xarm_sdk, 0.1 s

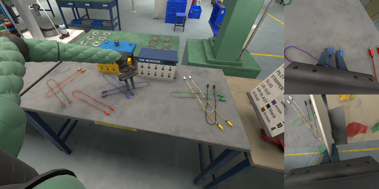R 775 -478 379, -3 20 -98, 13 -97 -20, 4. L 753 319 56, -27 -41 -87, -83 56 0, 25. Base. Head 19 45. Camera 142 25 669, 67 24 -71, 33 -94 0
right.set_servo_cartesian([774.8, -478.3, 379.4, -168.4, 0.0, 7.6])
right.set_gripper_position(30)
left.set_servo_cartesian([752.7, 319.2, 56.5, -179.7, -29.7, -123.9])
left.set_gripper_position(194)
base.move(0.0, 0.0, 0.0)
head.move(19.5, 44.5)

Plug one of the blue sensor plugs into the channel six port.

right.set_servo_cartesian([774.5, -478.5, 382.2, -168.0, -0.1, 7.6])
right.set_gripper_position(0)
left.set_servo_cartesian([751.1, 320.1, 40.4, -180.1, -30.0, -122.7])
base.move(-0.1, 0.0, 0.0)
